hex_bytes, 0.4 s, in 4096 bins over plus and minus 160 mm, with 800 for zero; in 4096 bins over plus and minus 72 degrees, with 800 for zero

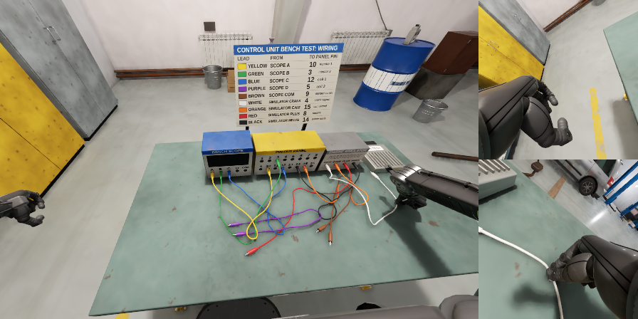R 630 591 335, 1 100 4, 100 -1 -6, 0, tips 13 35 106, 21 37 104, 7 40 106, -8 34 48, -18 34 44. L -515 418 203, 4 100 3, 57 0 -82, 14, tips 14 -21 91, 14 -58 91, 5 -36 62, -9 -34 56, -18 -33 50. Base. Head -5 46. Camera 605, 0 72 69, 100 0 0

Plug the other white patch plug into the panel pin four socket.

5B77F57EB80A805759FFF8008008008008008008008008007F58197E9800800800800800800800800800D4F800800800800800800800800800800800800800800800800800800800800
